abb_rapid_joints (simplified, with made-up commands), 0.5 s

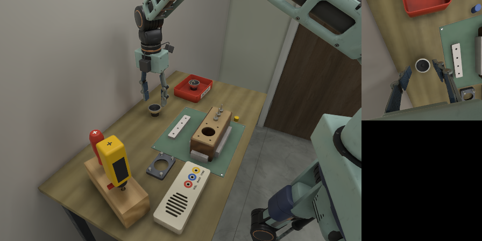R joints 13 59 -26 72 28 55 -118, 573 -285 70, -1 0 -100, -96 26 1, 67. Torso joints 437. Camera 345 359 525, 15 -76 -64, -98 -21 2
MoveAbsJ [12.8,59.4,-26.3,71.7,27.5,55.5,-118.3], v10, fine, tool0;
g_MoveTo 66.8;
Set_torso [436.8];

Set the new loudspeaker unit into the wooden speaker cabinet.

MoveAbsJ [12.6,60.2,-25.6,72.2,27.8,54.1,-118.2], v30, fine, tool0;
